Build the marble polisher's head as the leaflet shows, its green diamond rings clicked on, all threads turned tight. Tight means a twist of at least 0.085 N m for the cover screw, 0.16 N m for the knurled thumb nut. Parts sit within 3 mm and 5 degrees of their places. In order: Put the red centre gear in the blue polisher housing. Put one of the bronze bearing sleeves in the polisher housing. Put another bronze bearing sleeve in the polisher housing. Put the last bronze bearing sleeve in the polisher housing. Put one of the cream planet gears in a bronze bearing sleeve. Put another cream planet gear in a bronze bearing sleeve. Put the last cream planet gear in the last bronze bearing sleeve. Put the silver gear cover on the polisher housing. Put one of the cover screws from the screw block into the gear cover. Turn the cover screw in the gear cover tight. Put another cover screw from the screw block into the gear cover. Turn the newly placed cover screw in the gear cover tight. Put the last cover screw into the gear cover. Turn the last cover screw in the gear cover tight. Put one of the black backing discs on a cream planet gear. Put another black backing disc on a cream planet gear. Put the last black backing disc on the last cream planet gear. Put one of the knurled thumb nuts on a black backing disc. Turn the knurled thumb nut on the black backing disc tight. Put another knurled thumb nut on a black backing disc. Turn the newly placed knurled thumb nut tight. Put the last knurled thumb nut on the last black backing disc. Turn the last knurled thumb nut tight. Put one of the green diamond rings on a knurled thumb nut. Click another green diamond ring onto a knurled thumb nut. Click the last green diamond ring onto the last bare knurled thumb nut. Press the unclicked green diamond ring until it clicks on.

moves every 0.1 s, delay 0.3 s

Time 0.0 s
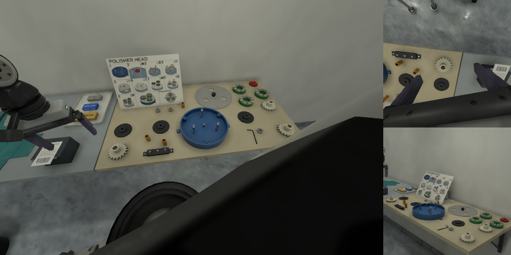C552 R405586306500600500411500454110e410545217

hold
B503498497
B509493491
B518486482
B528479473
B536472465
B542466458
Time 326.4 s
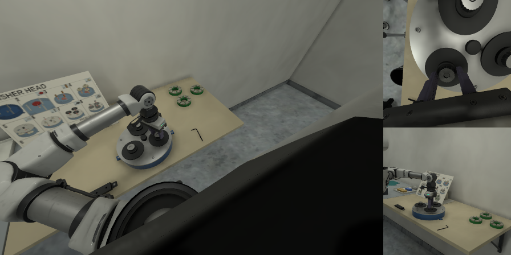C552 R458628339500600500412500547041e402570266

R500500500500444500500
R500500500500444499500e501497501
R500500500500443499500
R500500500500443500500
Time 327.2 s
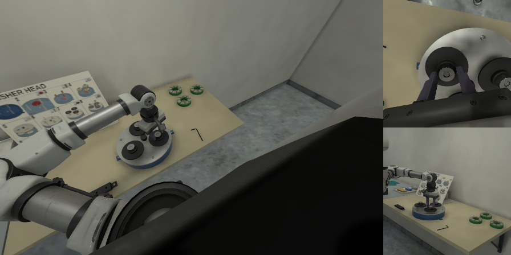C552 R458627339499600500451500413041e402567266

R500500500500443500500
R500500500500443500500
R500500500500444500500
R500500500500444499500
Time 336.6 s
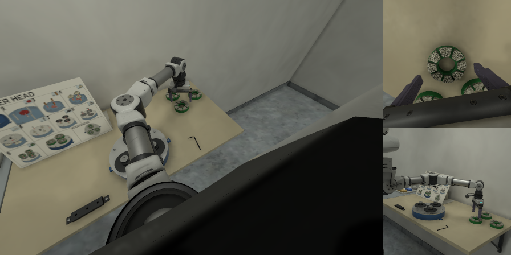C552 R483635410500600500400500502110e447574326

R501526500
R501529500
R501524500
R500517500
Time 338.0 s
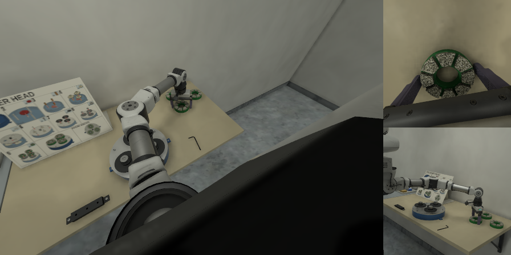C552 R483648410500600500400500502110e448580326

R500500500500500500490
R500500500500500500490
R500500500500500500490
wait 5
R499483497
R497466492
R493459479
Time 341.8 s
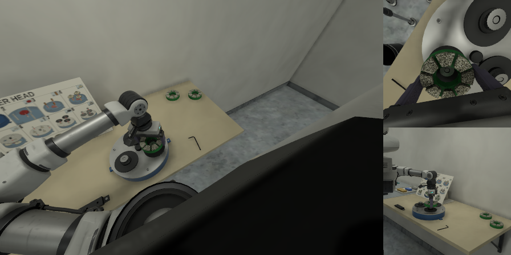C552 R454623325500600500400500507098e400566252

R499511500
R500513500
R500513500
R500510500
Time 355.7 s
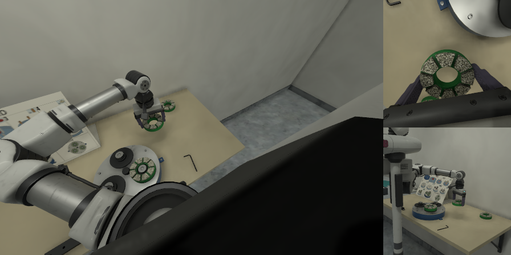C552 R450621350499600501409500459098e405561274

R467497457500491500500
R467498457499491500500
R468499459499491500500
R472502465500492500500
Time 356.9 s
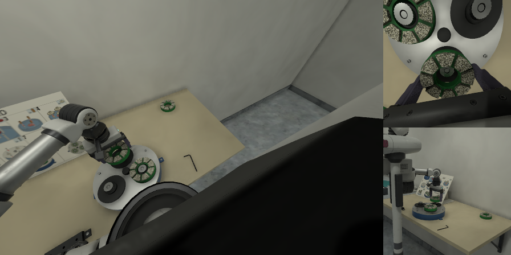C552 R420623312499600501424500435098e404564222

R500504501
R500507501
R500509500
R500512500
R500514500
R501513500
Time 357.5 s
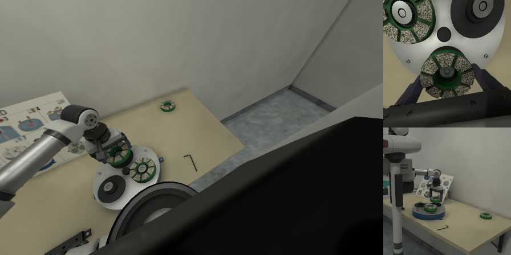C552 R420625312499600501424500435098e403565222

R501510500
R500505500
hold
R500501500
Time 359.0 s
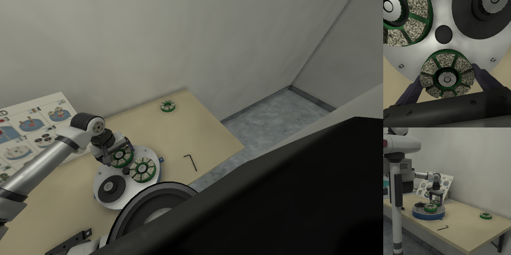C552 R419632313498600501425500434098e403569224

R500505500
R500502500
R500500500
hold
hold
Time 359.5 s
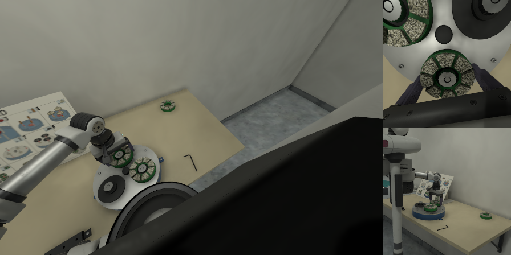C552 R420632312499600501425500434098e403568223

hold
R500500500499500500512
hold
hold
hold
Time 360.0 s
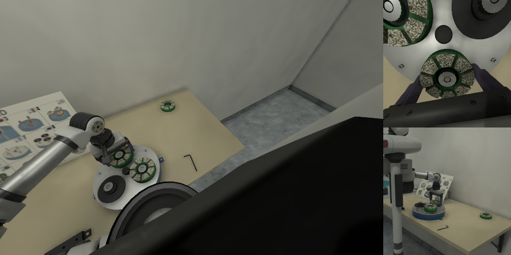C552 R420632312499600501424500435098e403568223

hold
hold
hold
hold
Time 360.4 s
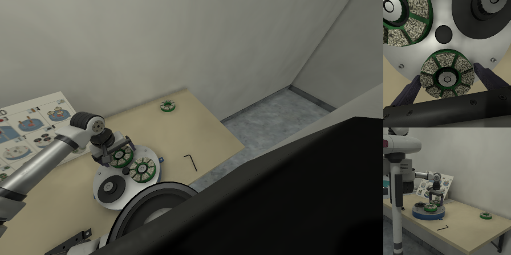C552 R420632312499600500424499435110e403568223

hold
hold
R500501500
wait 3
R500484501
R502470505
R508471520
R514482536
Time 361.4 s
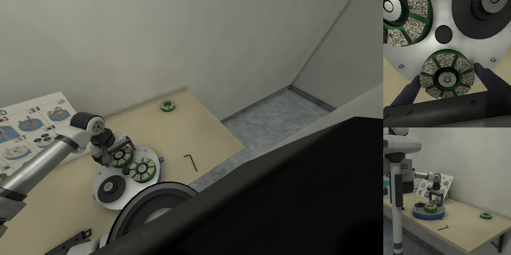C552 R420632312499600500424499435110e403568223

R518492546
R519499549500499500500
R519504549
R519506549
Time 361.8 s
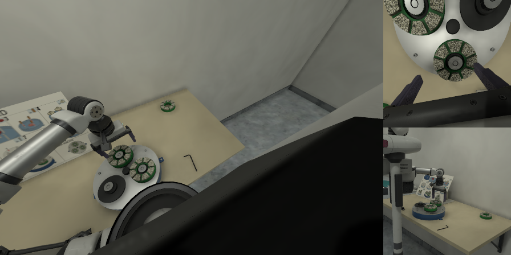C552 R423621320499600500424499435110e402562232

R519506549
R519506549
R518506548
R518506548501499500500
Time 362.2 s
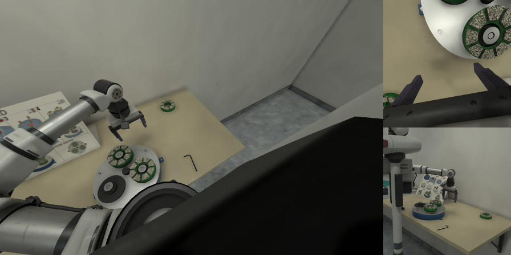C552 R431622341499600499425499434110e401562256

R519506548
R519506549
R519506549
R518506549
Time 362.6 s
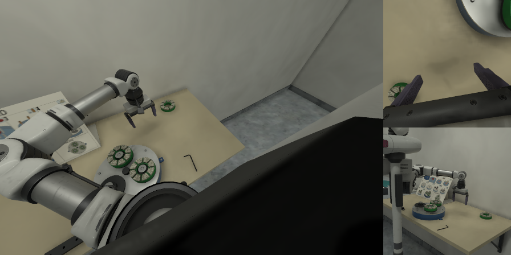C552 R440624362499600500425499433110e406563278

R518506548
R518506548
R518508549500499500500
R518510547
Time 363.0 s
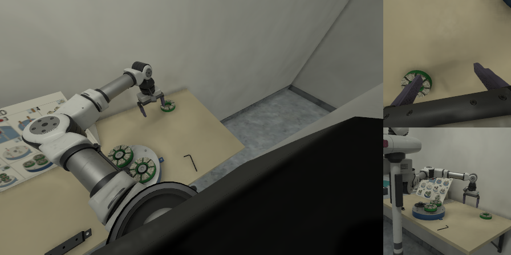C552 R448627383500600500426499433110e416566298

R515511539
R510511529501500501500
R505510518
R502508509
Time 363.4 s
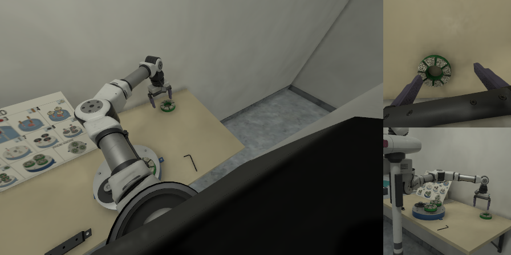C552 R456630403500600499426499432110e433569316

R500505503
hold
hold
hold
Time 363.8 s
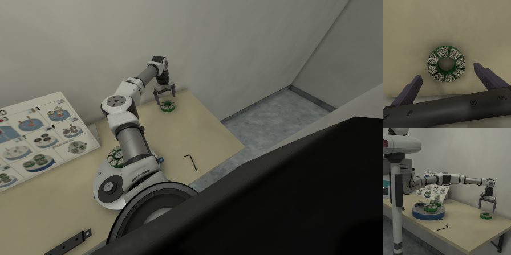C552 R460634412499600500426499432110e442572323

R500513500
R501526500
R501530500
R500524500
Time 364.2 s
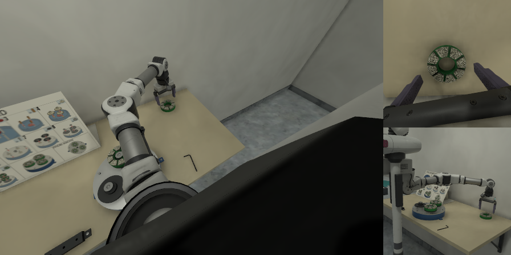C552 R460635412499600500426499432110e442572323

R500516500
R500510500
R500505500
hold
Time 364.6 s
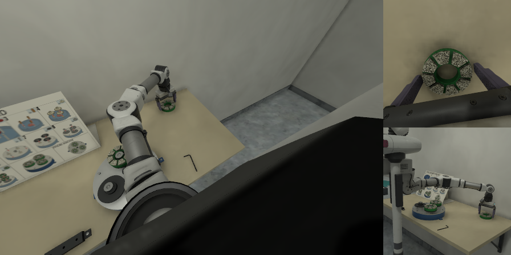C552 R460646412499600500426499432110e443578323

hold
R500500500500500500460
R500500500500500500460
R500500500500500500460
R500500500500500500460
R500500500500500500490
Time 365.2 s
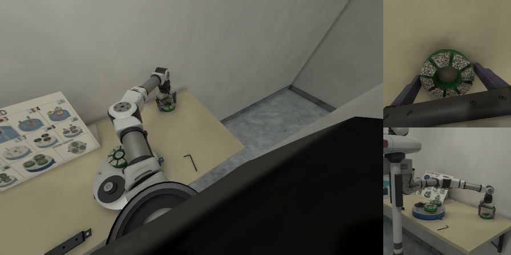C552 R460648412499600500426499432110e443579324

R500500500500500500490
R500500500500500500490
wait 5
R499483497500499500500
R497466491500497500500
R493459478501493500500
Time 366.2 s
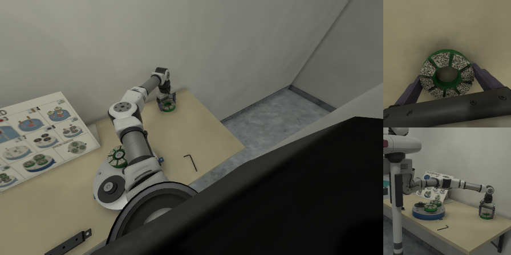C552 R460648412499600500426499432099e443579324

R490465463500489499500
R486475453500486499500
R485482448499485500500
R485488446499484500500
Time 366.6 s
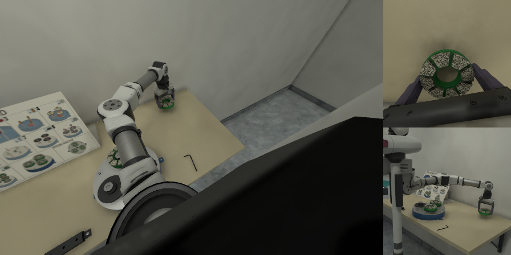C552 R458637408499600501430500429099e437573319

R485490446499484499500e466494454
R485492445500484499500
R485492445500484500500
R485492446499484500500
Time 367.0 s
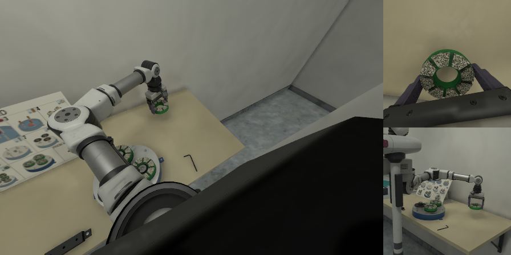C552 R452629387499600501447500415099e419566302

R485492446499483499500
R484492446499483499500
R484492445499484500500
R485492445500484500500
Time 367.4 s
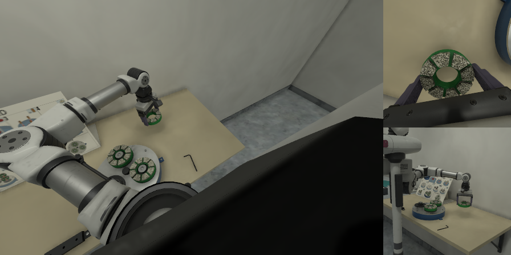C552 R445626364499600501468500405099e407563281

R485492446500484499500
R484492446499484499500
R484492446499483500500
R485492446500483500500
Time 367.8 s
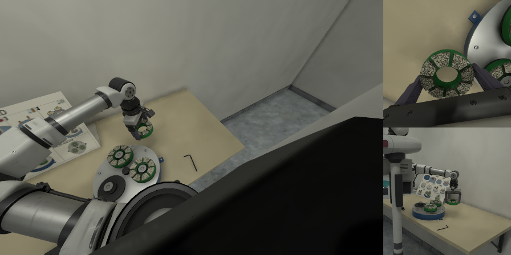C552 R439623341499600500491500400099e402559258

R485492445500484500500
R484492446500484500500
R484493446499484499500
R485496446499484499500
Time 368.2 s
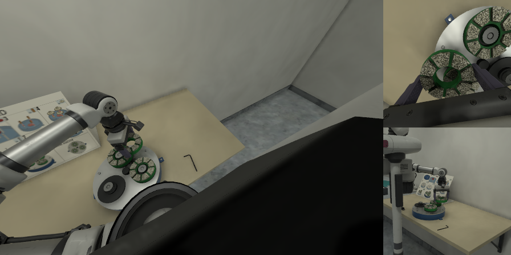C552 R432619318499600500516500401099e403557232

R485500448500484500500
R487507456500487500500
R491513467499490500500
R495515482499494500500
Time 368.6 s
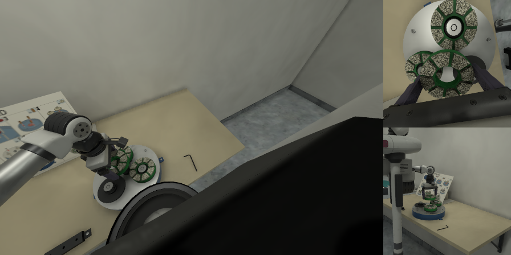C552 R425617295500600500538500408099e412556205

R498512493
R499506499
hold
hold
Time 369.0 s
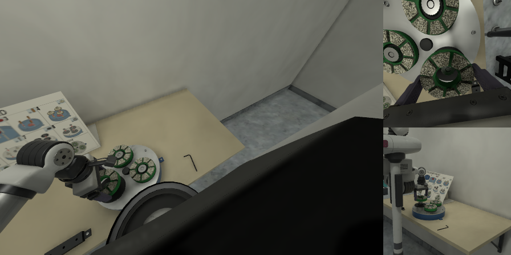C552 R421621280500600499552500415099e422559190

hold
R500502500
R500504500
R500507500
R500509500
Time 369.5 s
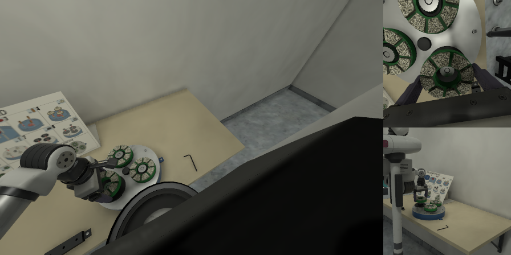C552 R421623280500600499552499415099e422559189

R500512500
R500513500
R501512500
R500509500
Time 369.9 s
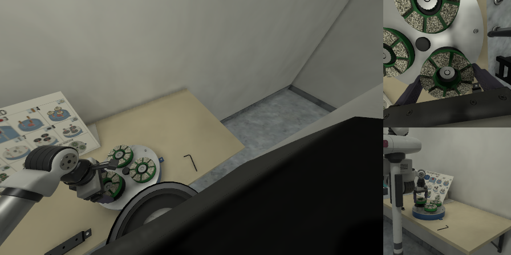C552 R421626280500600499552499415099e421561190

R500505500
hold
hold
R500505500e500506498
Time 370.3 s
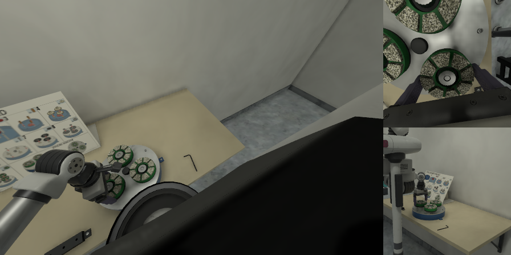C552 R421631280500600499552499415099e421563190

R500509500e499510500
R500513501e499508498
R500515501e499507499
R500516501
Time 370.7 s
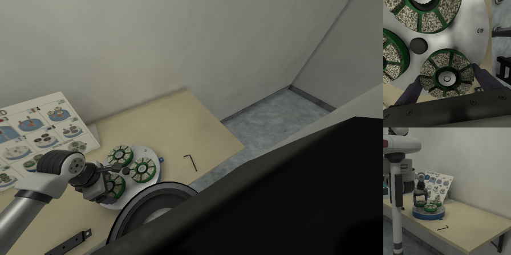C552 R420632280500600499552499415099e420564190

hold
hold
R500514500
R500509500
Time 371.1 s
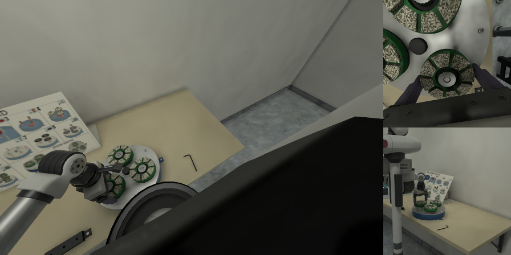C552 R420632280499600499552500415099e420565191

R500504500
R500501501
R500499501
hold
hold
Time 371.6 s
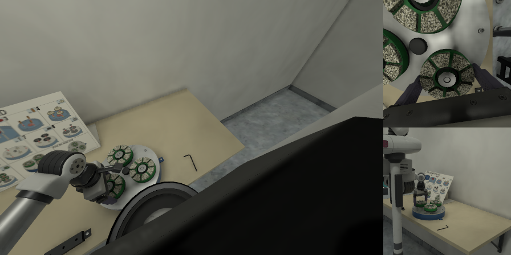C552 R421632280499600499552500415099e420564190

R500499500500500500511
hold
hold
hold
hold
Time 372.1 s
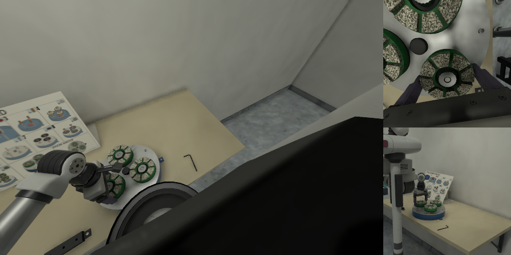C552 R421632280500600499552499415099e420564190

hold
R500484499
R500467499
R500456500
R499452500
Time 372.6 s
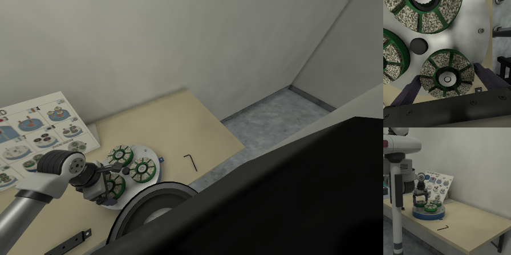C552 R421631280500600499552499415110e420564190

R499457500
R500466500
R500477500
R499486500
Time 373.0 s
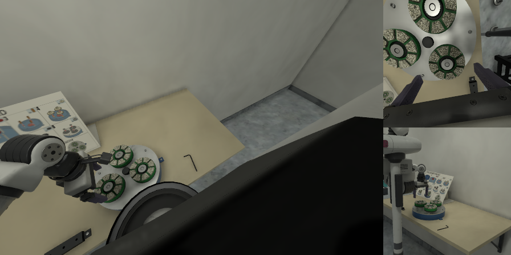C552 R421612280500600499552500415110e423556189

R500494500
hold
hold
hold
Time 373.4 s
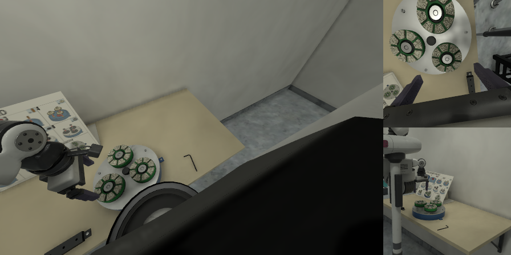C552 R421603280500600499552499415110e424551189

B496503500
B486510500
B473519500
R499499497 B463525500
B461526501
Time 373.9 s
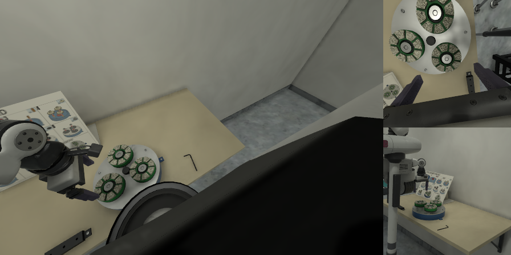C552 R421603280500600499552499415110e424551190

B467523501
B479515500
hold
hold
